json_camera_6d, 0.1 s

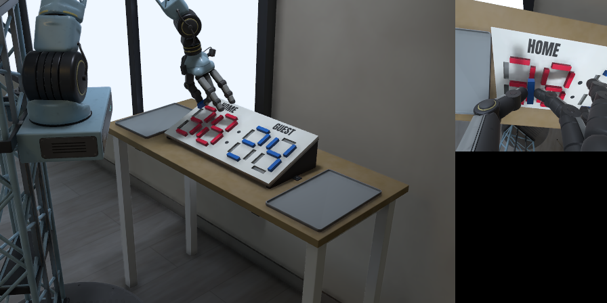R -87 -186 1938, 16 84 53, 74 25 -62, 10, tips 0 -19 176, 30 110 168, 0 15 178, -30 111 167. Base. Camera 822, 1 -90 -43
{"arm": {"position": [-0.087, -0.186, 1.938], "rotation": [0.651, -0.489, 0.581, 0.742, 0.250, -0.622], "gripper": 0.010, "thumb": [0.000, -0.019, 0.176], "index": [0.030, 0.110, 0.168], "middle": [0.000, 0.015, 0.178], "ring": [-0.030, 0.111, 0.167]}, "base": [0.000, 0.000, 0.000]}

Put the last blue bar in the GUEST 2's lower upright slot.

{"arm": {"position": [-0.062, -0.152, 1.900], "rotation": [0.667, -0.510, 0.543, 0.721, 0.257, -0.644], "gripper": 0.000, "thumb": [0.000, -0.015, 0.175], "index": [0.030, 0.110, 0.168], "middle": [0.000, 0.010, 0.177], "ring": [-0.030, 0.111, 0.167]}, "base": [0.000, 0.000, 0.000]}
